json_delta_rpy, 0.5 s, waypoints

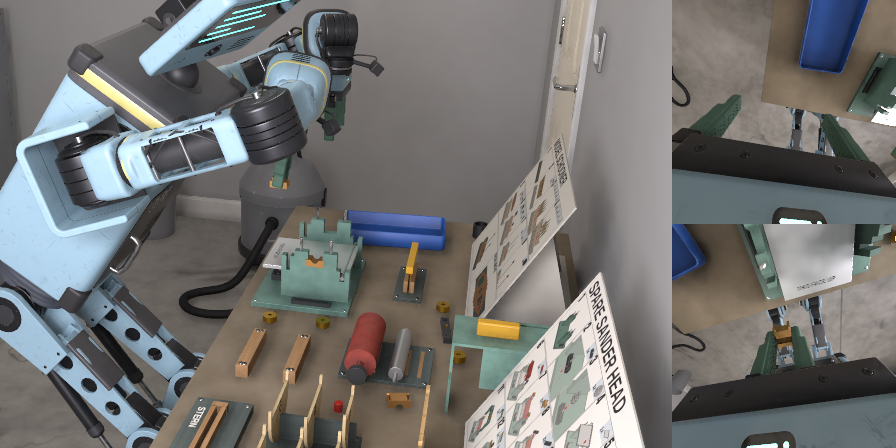R 332 18 177, -16 1 -99, -4 -100 0, 21. L 385 281 211, 0 0 -100, 0 -100 0, 110. Base. Camera 713 -1554 752, -16 91 -38, 98 19 4

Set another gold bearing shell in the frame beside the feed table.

{"right": {"position": {"x": 101.0, "y": 3.9, "z": -25.0}, "rotation": {"roll": 0.2, "pitch": -0.4, "yaw": 2.5}, "grip": 0.12}, "left": {"position": {"x": 1.3, "y": -0.7, "z": 0.8}, "rotation": {"roll": 0.0, "pitch": 0.2, "yaw": 0.0}}, "base": {"forward": 0.6, "left": -0.3, "turn_left": 0.0}}
